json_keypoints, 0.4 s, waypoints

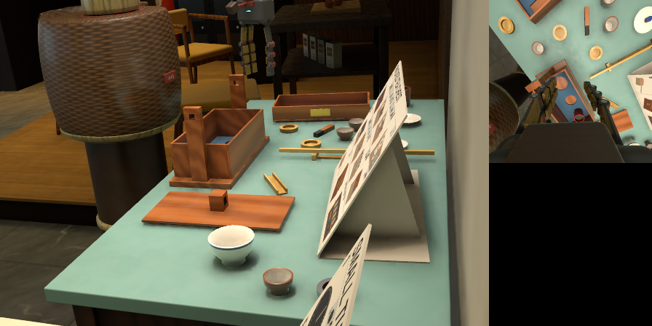R 472 29 1007, 0 0 -100, 95 -32 0, 60. Base. Camera 1096 -1354 1313, -42 84 -35, 90 42 -9
{"arm": {"points": [472.4, 28.6, 1126.7, 434.4, 41.6, 1006.7, 510.4, 15.7, 1006.7]}, "base": [0.0, 0.0, 0.000]}

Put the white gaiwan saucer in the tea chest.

{"arm": {"points": [472.0, 29.1, 1126.9, 433.9, 42.1, 1006.9, 510.0, 16.1, 1006.9]}, "base": [17.6, 92.4, 0.000]}
